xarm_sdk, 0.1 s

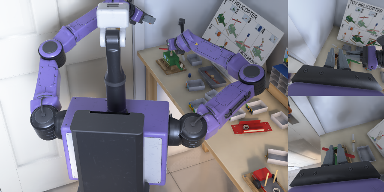R 660 -162 110, 76 31 -57, 38 -93 0, 13. L 690 -64 222, 51 -67 -54, -80 -60 0, 14. Base. Camera -968 -177 1074, 79 7 -61, 8 -100 0
right.set_servo_cartesian([660.0, -161.9, 110.4, -179.5, -55.1, 21.7])
right.set_gripper_position(119)
left.set_servo_cartesian([689.7, -63.8, 221.9, 179.8, -57.2, -52.7])
left.set_gripper_position(127)
base.move(0.0, 0.0, 0.0)

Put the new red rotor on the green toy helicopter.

right.set_servo_cartesian([660.3, -161.9, 103.2, -179.5, -55.1, 21.7])
right.set_gripper_position(0)
left.set_gripper_position(0)
base.move(0.1, 0.0, 0.0)
